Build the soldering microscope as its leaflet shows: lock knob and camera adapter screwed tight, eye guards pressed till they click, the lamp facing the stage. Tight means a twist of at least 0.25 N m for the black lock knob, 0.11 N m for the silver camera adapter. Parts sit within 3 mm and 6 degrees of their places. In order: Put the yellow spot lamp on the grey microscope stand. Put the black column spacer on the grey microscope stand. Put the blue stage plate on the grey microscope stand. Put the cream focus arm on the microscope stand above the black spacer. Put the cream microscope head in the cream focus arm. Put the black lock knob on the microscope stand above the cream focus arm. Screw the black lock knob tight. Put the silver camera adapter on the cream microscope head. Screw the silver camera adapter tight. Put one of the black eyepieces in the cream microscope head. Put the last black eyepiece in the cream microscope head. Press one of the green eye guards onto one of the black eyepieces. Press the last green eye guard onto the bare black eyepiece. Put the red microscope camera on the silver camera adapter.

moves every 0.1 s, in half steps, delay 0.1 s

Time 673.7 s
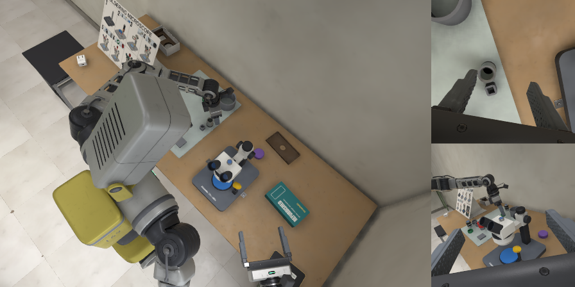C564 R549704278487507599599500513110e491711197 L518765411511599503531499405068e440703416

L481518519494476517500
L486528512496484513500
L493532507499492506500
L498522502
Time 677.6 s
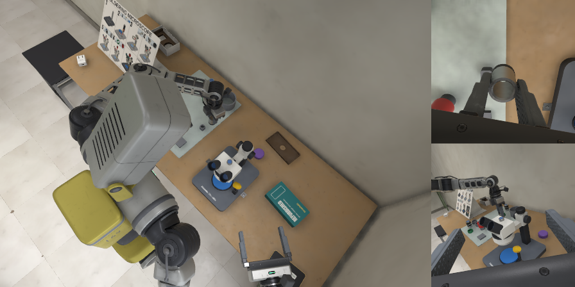C564 R549704278487507599599500513110e491711197 L517764404500600500557500418033e446703413

L518436429500476500500
L517434427498476500500
L517434427498476500500e539472488
L518434429500476500500
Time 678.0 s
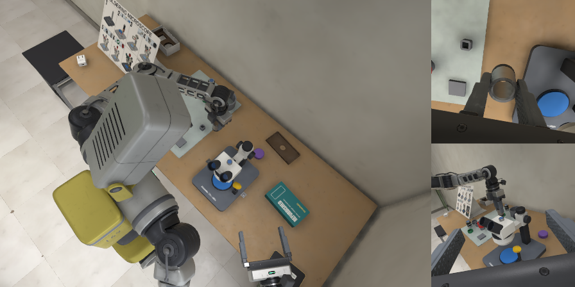C564 R549704278487507599599500513110e491712197 L520750388500600500572500430033e454698411

L518434429500476500500
L519434426500476500500
L519436426500474500500e548454473
L517438427498474500500e545444473
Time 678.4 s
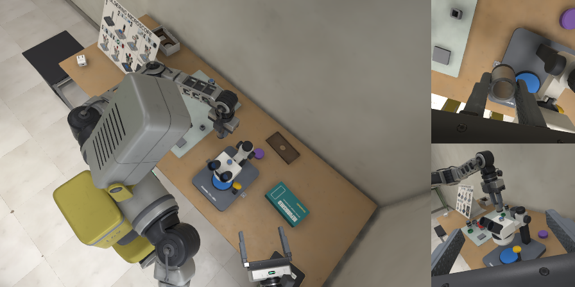C564 R549704278487507599599500513110e491712197 L525735372500600501583500445033e464690406

L519448422498474500500e547442465
L522460416500472500500e548456456
L522478414500470500500
L518496420500474500500
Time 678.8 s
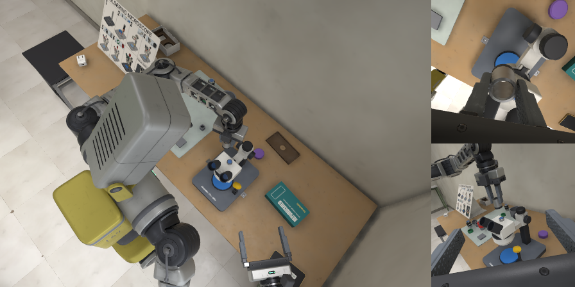C564 R549704278487507599599500513110e491712197 L529725354500600501593500463033e474681397

L514514447500482500500
L506524475
L501518492498498498500
hold
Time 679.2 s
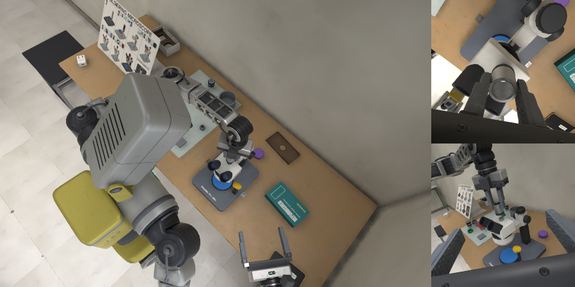C564 R549704278487507599599500513110e491712197 L531728344500600501597500474033e478683392

L500500500500500500500
hold
hold
L502506502
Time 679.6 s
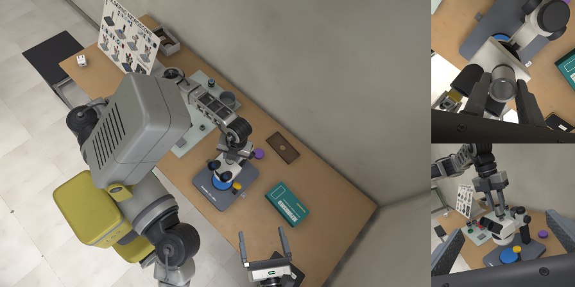C564 R549704278487507599599500513110e491712197 L531728344500600501597500474033e478683392

L502514502502498500500
L500518500
L500516498
L500514500
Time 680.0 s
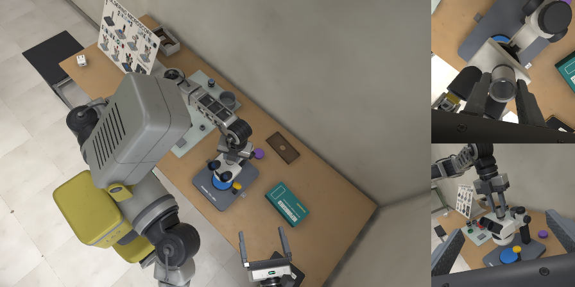C564 R549704278487507599599500513110e491712197 L531731344500600501597500475033e478684392

L500514502
hold
hold
hold
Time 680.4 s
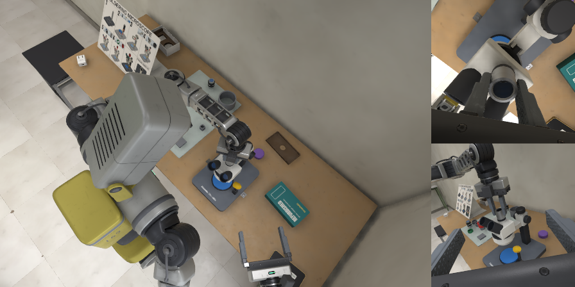C564 R549704278487507599599500513110e491712197 L531733344500600501597500475033e478685392

L500504502500544500500
L500504502500586500500
L500502502500600502500
L502502502500602502500
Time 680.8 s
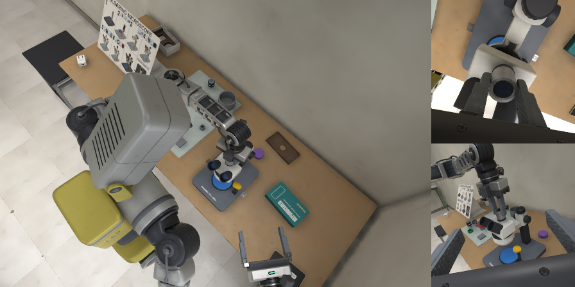C564 R549704278487507599599500513110e491712197 L531733344500600501572501431033e478684392

L500502502500602502500
L500502502500602500500
L500502502500602502500
L502502500500602502500
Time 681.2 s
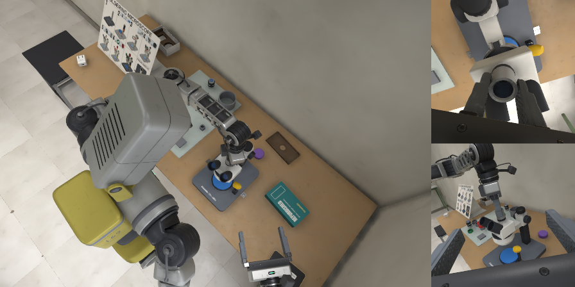C564 R549704278487507599599500513110e491712197 L531733344500600501513501401033e478684392

L502502500500602500500
L502502500500602500500
L500502500500602500500
L500502500500602500500
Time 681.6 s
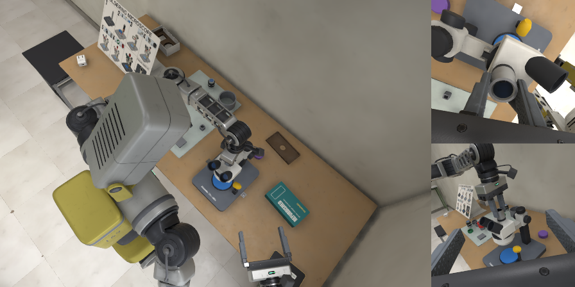C564 R549704278487507599599500513110e491712197 L531733344500600501439501420033e478683392

L500502500500602502500
L502502500500602502500
L500502500500602500500
L500502500500600500500
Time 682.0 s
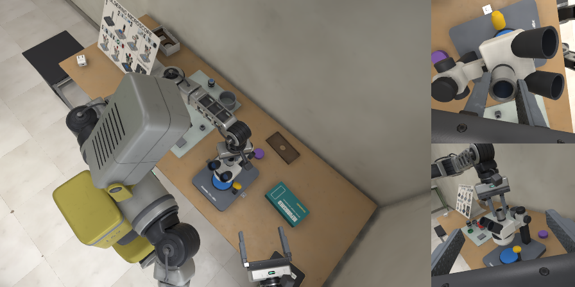C564 R549704278487507599599500513110e491712197 L531733344500600501401500486033e478682392

L500502500500600502500
L500502500500602502500
L500502500500602502500
L500502500500602502500
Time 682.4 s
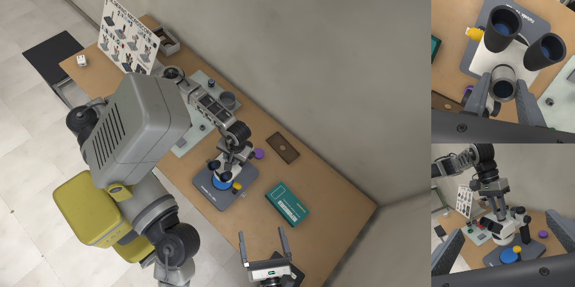C564 R549704278487507599599500513110e491712197 L531733344500600501425500566033e478682392

L500502500502602502500
L500502500502602502500
L500502500500602502500
L500502500500602502500
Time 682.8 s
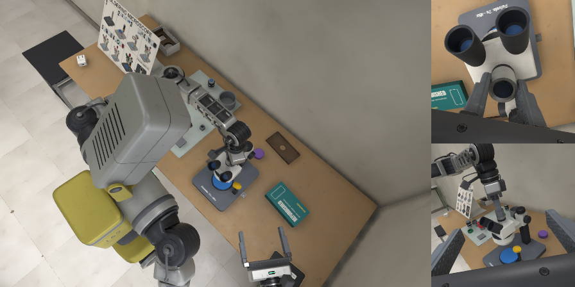C564 R549704278487507599599500513110e491712197 L531733344500600501484499599033e478681392

L500502500500602500500
L500502500500594500500
L500502500500558500500
L500502500500520500500
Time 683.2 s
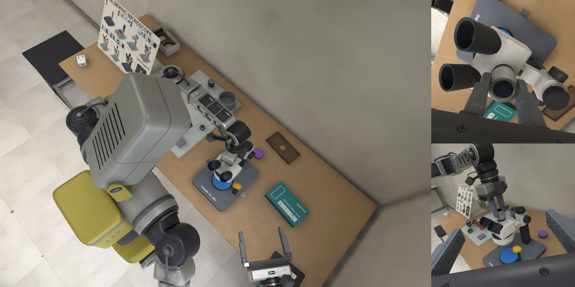C564 R549704278487507599599500513110e491712197 L531733344500600501554499584033e478681392

hold
hold
L500502500500500500514
L500502500500500500513
hold
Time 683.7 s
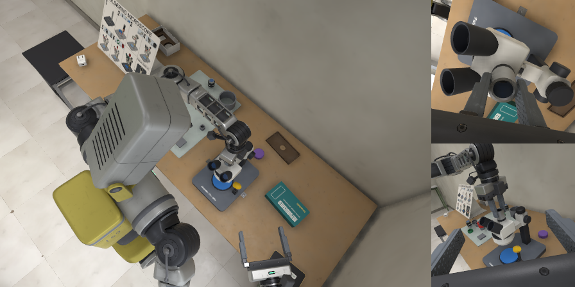C564 R549704278487507599599500513110e491712197 L531733344500600501556499583046e478681392

L500500500500498500500
L500498500500474500500
L502500500500430500500
L502500500500400500500e503508495
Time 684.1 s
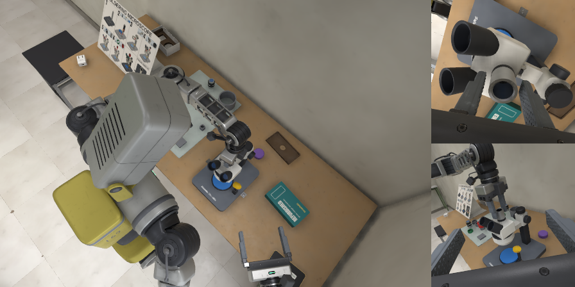C564 R549704278487507599599500513110e491712197 L531733344500600501542499591046e478681392

L500500500500392500500
L500500500500392498500
L500500500500390498500
L498500500500390498500
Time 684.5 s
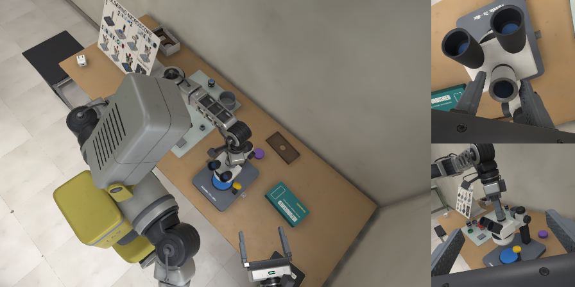C564 R549704278487507599599500513110e491712197 L532734344500600501462499593046e478682392

L500500500500390500500
L500500500498390500500
L500500500498392498500
L500500500500392498500
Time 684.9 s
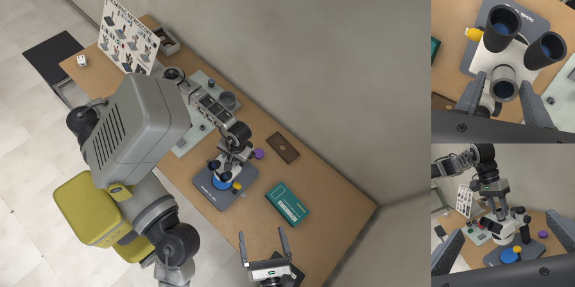C564 R549704278487507599599500513110e491712197 L532733344500600501406500534046e478682392

L500500500500390500500
L500500500500390500500
L500500500500392498500
L500500500500392498500
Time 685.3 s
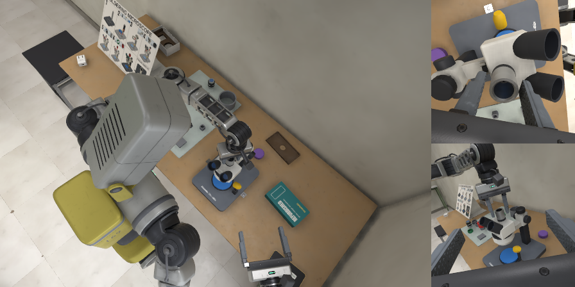C564 R549704278487507599599500513110e491712197 L532733344500600501412500453046e478682392

L500500500500390498500
L500500500500390500500
L500500500500390500500e498512500
L500500500500390498500
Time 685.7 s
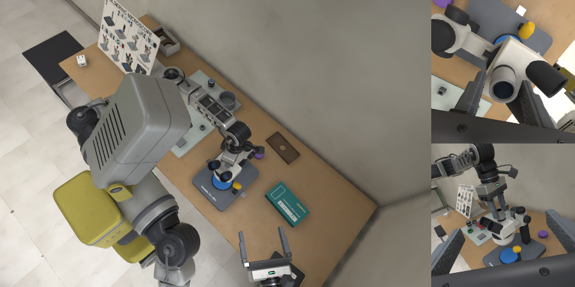C564 R549704278487507599599500513110e491712197 L532733344500600501465501406046e478683392

L500500500500392498500
L500502500500392500500
L500500500500390500500
L500500500500390498500
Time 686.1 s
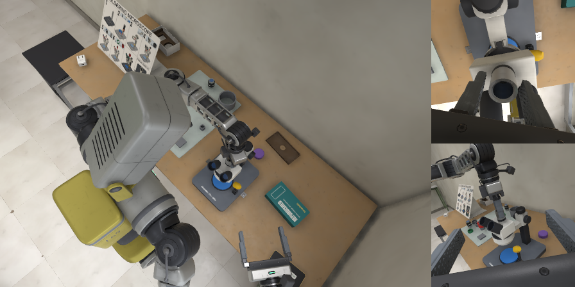C564 R549704278487507599599500513110e491711197 L532734344500600501555501417046e478685392

L500500500500390498500
L500500500500390498500
L500500500500392498500
L500500500498392500500
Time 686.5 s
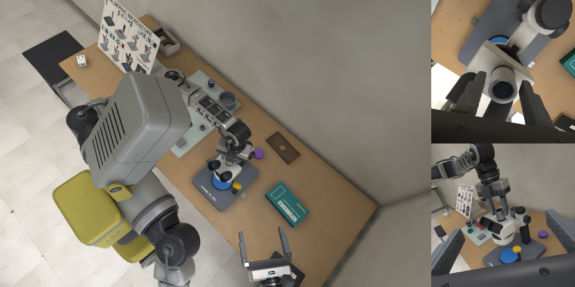C564 R549704278487507599599500513110e491711197 L532734344500600501599500485046e478686392

L500500500498390500500
L500500500500416500500
L500500500500460500500
hold
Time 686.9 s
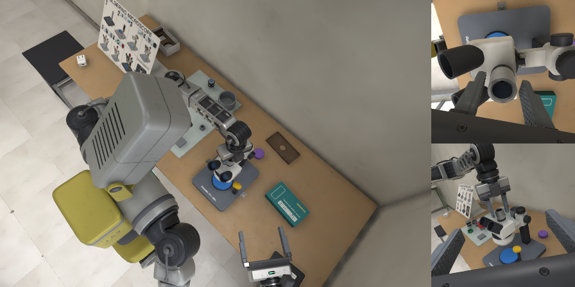C564 R549704278487507599599500513110e491711197 L532733344500600501586500551046e478686392

hold
L500500500500500500460
L500500500500500500460
L500500500500502500463
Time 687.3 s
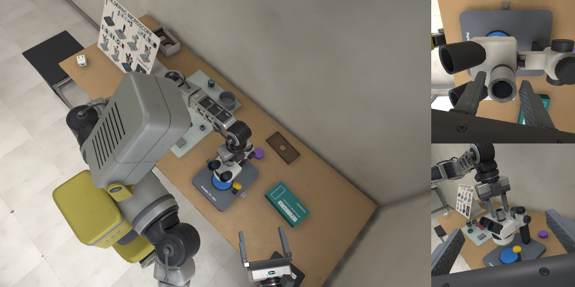C564 R549704278487507599599500513110e491711197 L532733344500600501585500552033e478686392

hold
L500500500500524500500
L500500500502568500500
L500500500502600500500
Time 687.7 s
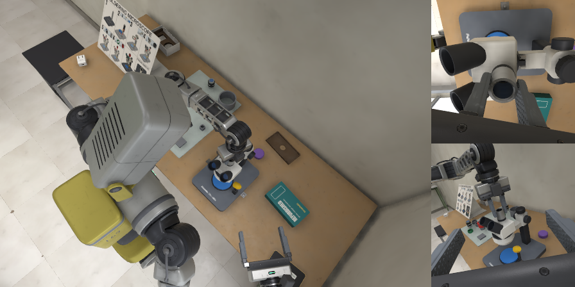C564 R549704278487507599599500513110e491711197 L532733344500600501592500539033e478686392

L500500500500608500500
L500500500500610500500
L500500500500610500500
L500500500500610502500
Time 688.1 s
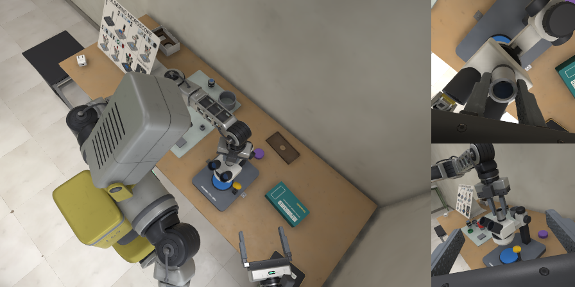C564 R549704278487507599599500513110e491711197 L532733344500600501591500459033e478685392

L500500500500608502500
L500500500500608500500
L500500500500610500500
L500500500500610502500
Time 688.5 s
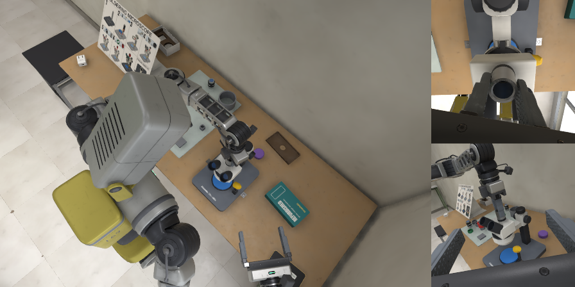C564 R549704278487507599599500513110e491711197 L532734344500600501531501405033e478683392

L500500500500610502500
L500500500500610502500
L500500500500610502500
L500500500500608502500
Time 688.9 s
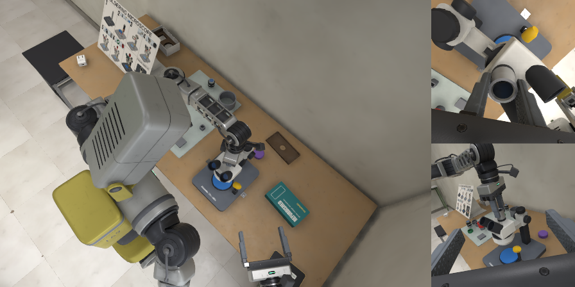C564 R549704278487507599599500513110e491711197 L532734344500600501450501413033e478683392

L500500500500608502500
L500500500500610502500
L500500500500610502500
L500500500502610502500e502504498
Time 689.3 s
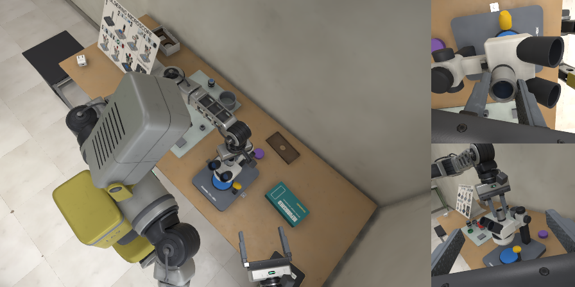C564 R549704278487507599599500513110e491711197 L532734344500600501402500479033e478682392

L500500500502610502500
L500500500500608502500
L500500500500608502500
L500498500502610502500
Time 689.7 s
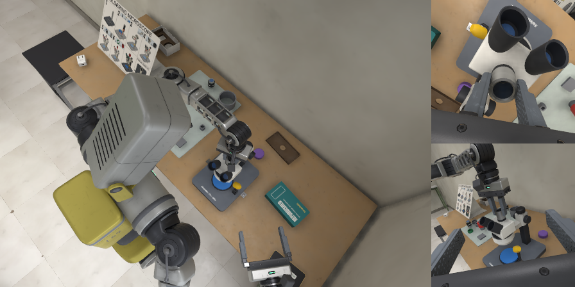C564 R549704278487507599599500513110e491712197 L532734344500600501418500558033e478682392

L500498500502610502500
L500498500500610502500
L500498500500610500500
L500498500502610500500
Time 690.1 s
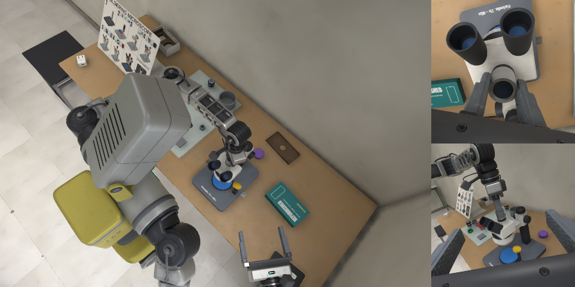C564 R549704278487507599599500513110e491712197 L532734344500600501488499599033e478682392

L500498500502610502500
L500498500502584500500
L500498500500540500500
hold
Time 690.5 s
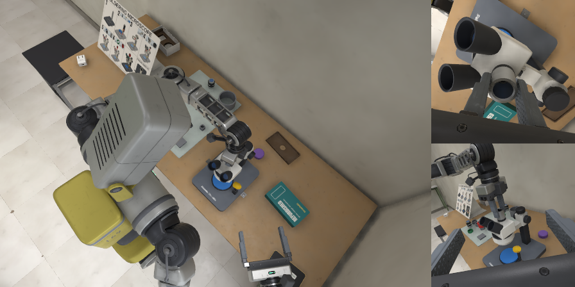C564 R549704278487507599599500513110e491712197 L532734344500600501554499584033e478682392

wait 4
L498496500
hold
hold
hold
L500496498500500500514
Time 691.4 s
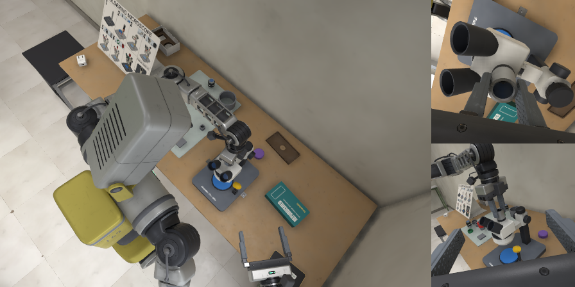C564 R549704278487507599599500513110e491712197 L531734344500600501555499584033e478682392

L500496498500500500513
hold
hold
L500502500500476500500
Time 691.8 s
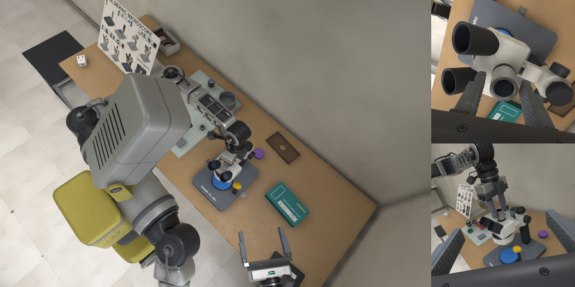C564 R549704278487507599599500513110e491712197 L531733344500600501555499584046e478681392

L500502500500432500500
L500502500500400500500
L500500500500392500500
L500500500500390498500
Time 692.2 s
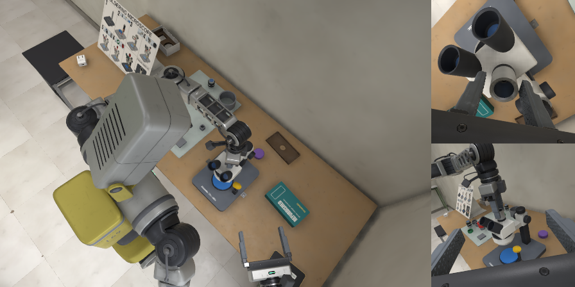C564 R549704278487507599599500513110e491712197 L531733344500600501493499600046e478681392

L500500500500390498500
L500500500500390500500
L500500500500392500500
L500500500500392498500e498508500
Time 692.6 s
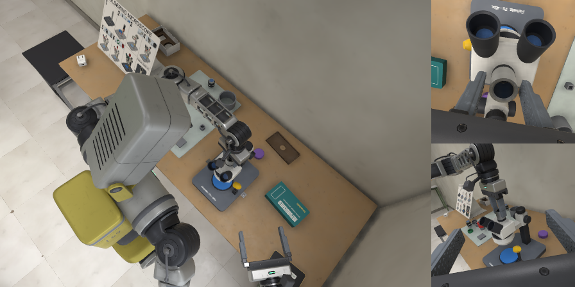C564 R549704278487507599599500513110e491712197 L531733344500600501428499569046e478681392

L498500500500390498500
L498500500498390498500
L500500500498390498500
L500500500500390500500
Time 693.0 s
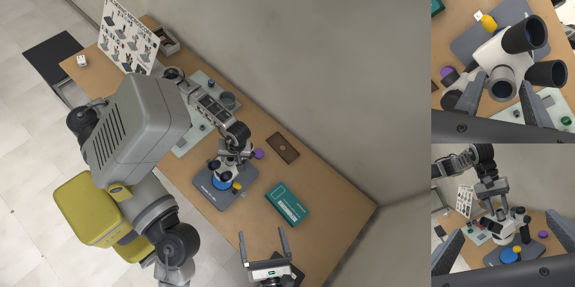C564 R549704278487507599599500513110e491712197 L531733344500600501402501483046e478683392

L500500500500392500500
L500500500500392498500
L500500500500390498500
L500500500500390500500
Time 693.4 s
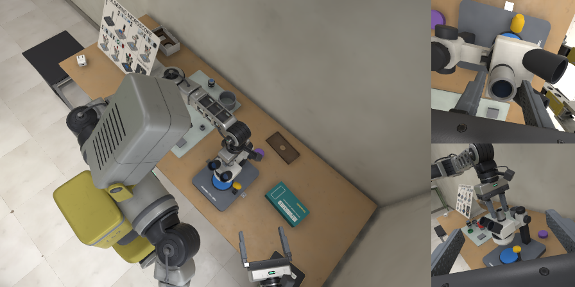C564 R549704278487507599599500513110e491712197 L531733344500600501438501421046e478683392

L500500500500392500500
L500500500500392498500
L500500500500390498500
L500500500498390498500
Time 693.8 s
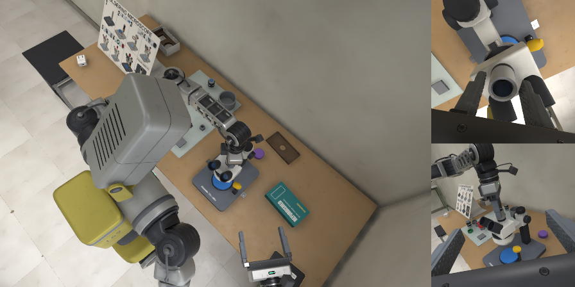C564 R549704278487507599599500513110e491712197 L531733344500600501527501404046e478683392

L500500500500390498500e502510498
L500500500500390500500
L500500500500392500500
L500500500500392498500
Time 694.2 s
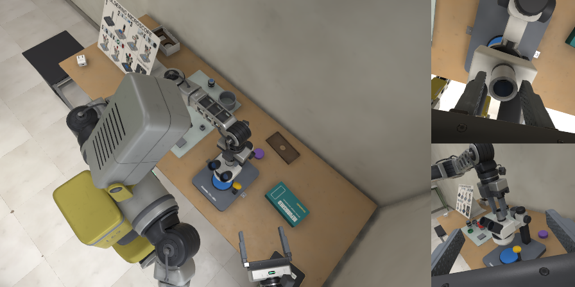C564 R549704278487507599599500513110e491712197 L531733344500600501589501455046e478685392

L500500500500390498500
L500500500500390500500
L500500500498390500500
L500500500500416498500
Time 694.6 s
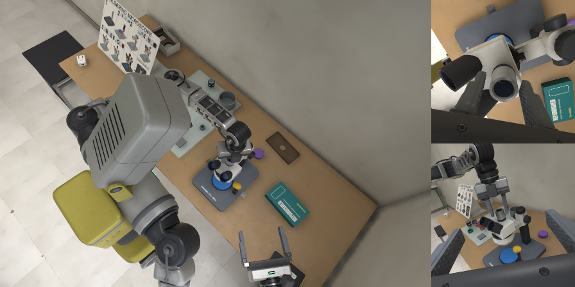C564 R549704278487507599599500513110e491712197 L531733344500600501596500526046e478685392

L500500500500460500500
hold
L500500500500500500500
L500500500500502500460
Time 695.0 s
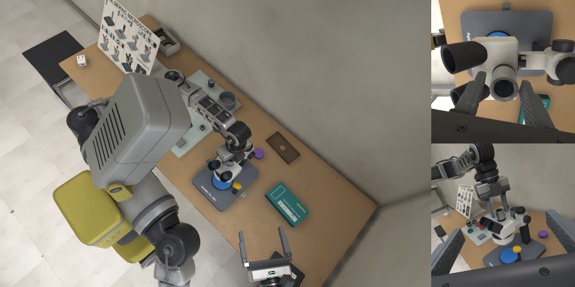C564 R549704278487507599599500513110e491712197 L531733344500600501585500552046e478686392

L500500500500500500460
L500500500500500500463
L500500500
L500500500500526500500
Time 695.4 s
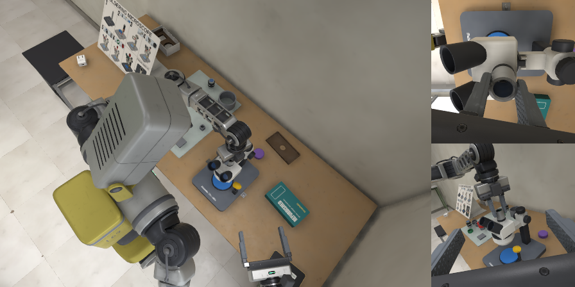C564 R549704278487507599599500513110e491712197 L531733344500600501585500552033e478686392

L500500500500570500500
L500500500500598500500
L500500500500608500500
L500500500500610500500
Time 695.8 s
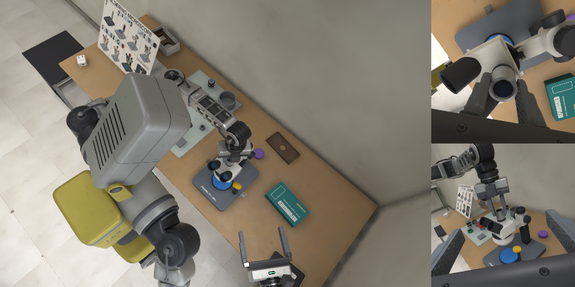C564 R549704278487507599599500513110e491712197 L531733344500600501599500489033e478685392

L500500500500610500500
L500500500500608500500
L500500500500608502500
L500500500500610502500
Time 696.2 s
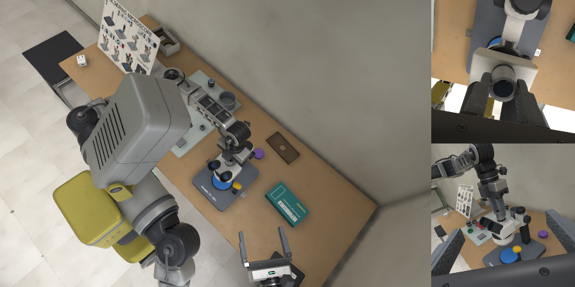C564 R549704278487507599599500513110e491712197 L531733344500600501567501426033e478684392

L500500500500610502500
L500500500500610502500
L500500500500610502500
L500500500500610502500
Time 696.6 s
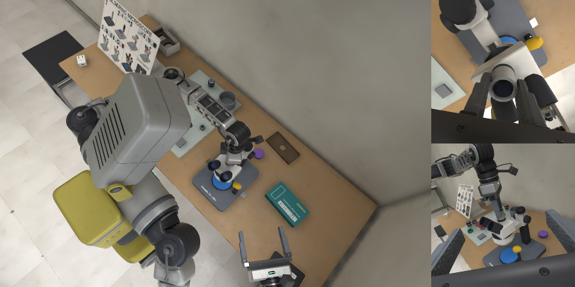C564 R549704278487507599599500513110e491712197 L531733344501600501479501402033e478683392

L500500500500608502500
L500500500500608502500
L500500500500610502500
L500500500502610502500
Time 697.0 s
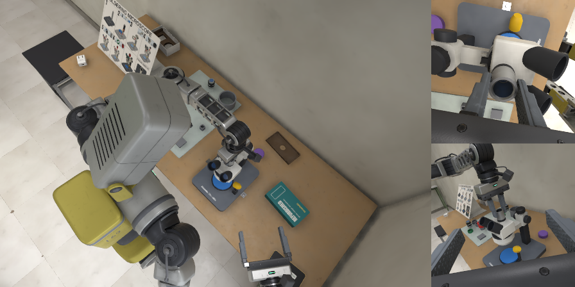C564 R549704278487507599599500513110e491712197 L531733344501600501419501441033e478682392

L500500500502610502500
L500500500502610502500
L500498500502608502500
L500498500502608502500
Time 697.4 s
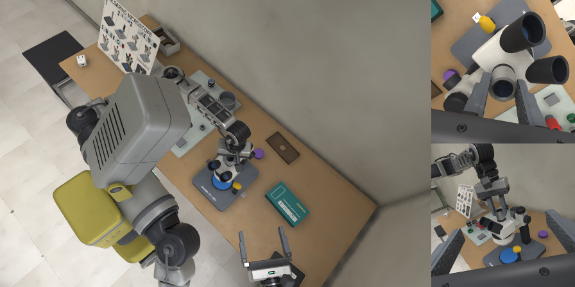C564 R549704278487507599599500513110e491712197 L531733344500600501402500520033e478682392

L500498500502610502500
L500498500502610502500
L500498500502610502500
L500498500502610502500
